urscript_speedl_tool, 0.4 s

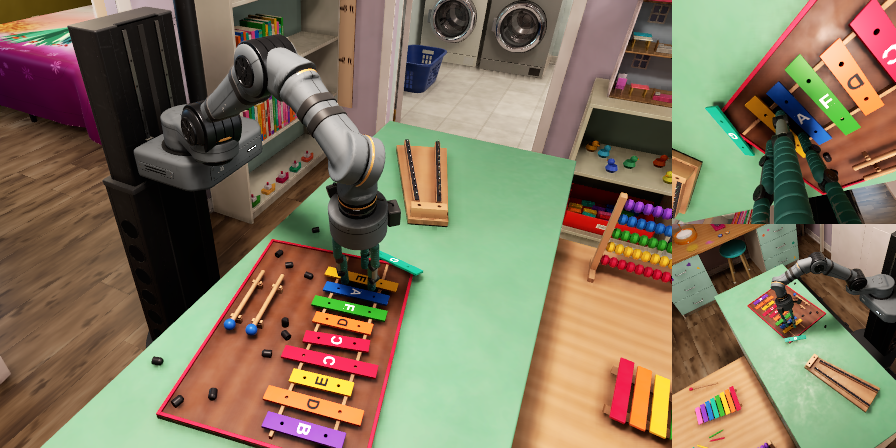R 59 628 710, 8 97 22, -32 24 -92, 47. Base. Camera 665, 1 58 81, 100 -2 0

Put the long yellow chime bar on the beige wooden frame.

speedl(in_tool([0.000, 0.007, 0.006, -0.26, 0.01, 0.01]), a=5)
rq_move(162)
set_base([0.000, 0.000, 0.000])
